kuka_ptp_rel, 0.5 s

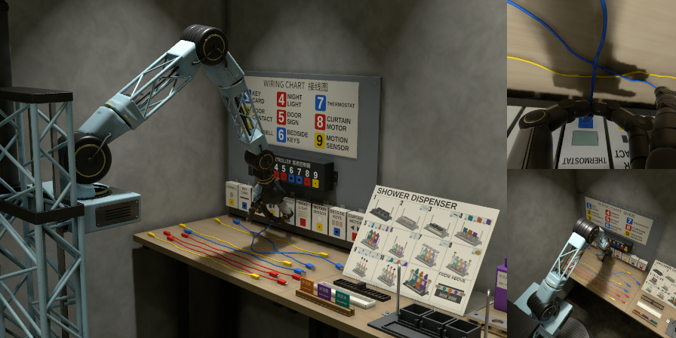R joints 12 47 9 105 6 5 -108, 824 -38 66, 41 8 -91, -8 100 5, 0, tips 0 -13 158, 30 112 167, 0 7 160, -30 109 169. Torso joints 511. Base. Camera -884 -1632 700, 69 70 -18, 71 -70 0

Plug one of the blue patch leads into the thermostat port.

PTP_REL {A1 -0.17, A2 0.34, A3 -0.15, A4 -0.84, A5 -0.07, A6 0.51, A7 0.13}
GRIP(0.2)
SET_thumb({thumb_x 0.0, thumb_y 6.1, thumb_z -4.4})
SET_index({index_x 0.0, index_y -10.2, index_z 5.9})
SET_middle({middle_x 0.0, middle_y -9.4, middle_z -7.7})
SET_ring({ring_x 0.0, ring_y -1.4, ring_z 1.3})
